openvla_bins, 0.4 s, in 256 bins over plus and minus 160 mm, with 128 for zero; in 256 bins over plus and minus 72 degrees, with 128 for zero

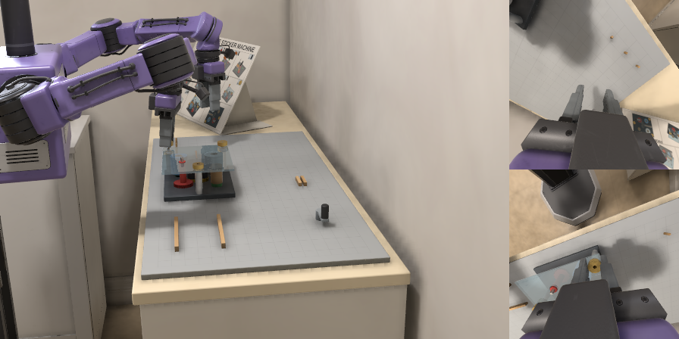R -220 -73 1694, -9 94 32, 6 -32 95, 25. L -125 -182 1898, 2 95 31, -61 -24 75, 39. Base. Camera 574, -2 -95 -32

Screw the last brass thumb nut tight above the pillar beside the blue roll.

128 132 129 128 128 128 42 128 128 128 128 128 128 105 128 128 128
